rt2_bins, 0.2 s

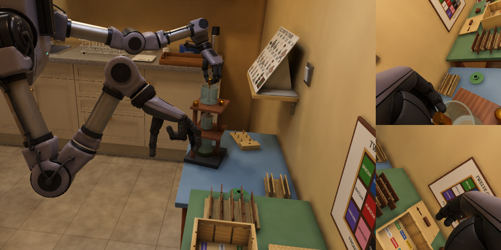R 431 -366 416, 7 -30 -95, 100 -4 8, 90, tips 15 -5 124, 25 99 125, 5 99 125, -11 40 66, -27 38 59. L 715 297 397, 0 0 -100, -54 84 0, 18, tips 15 -31 124, 22 -64 125, 5 -64 125, -11 -40 61, -27 -38 56. Base. Camera 300 -1056 792, 21 89 -40, 98 -21 5

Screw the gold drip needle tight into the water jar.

0 128 128 128 128 128 128 17 128 128 128 128 128 128 128 128 128 128 128 128 128 128 128 128 127 129 128 128 171 216 127 131 129 128 126 128 128 127 129 128 128 129 128 128 128 128 128 128
